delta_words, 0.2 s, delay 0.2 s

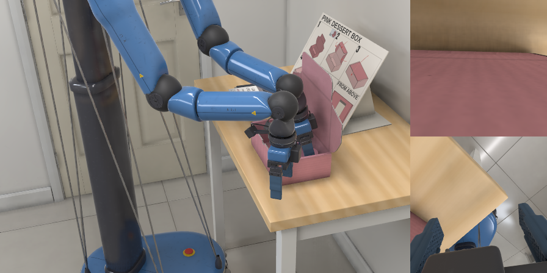R 149 873 1244, 0 100 0, -37 0 -93, 94. L 249 919 1462, 25 97 2, 8 0 -100, 75. Base. Camera 966, -3 50 86, 100 6 0

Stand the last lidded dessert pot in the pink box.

R right 0 L left 2 up 28 away 1 tipaway 0 B500500500
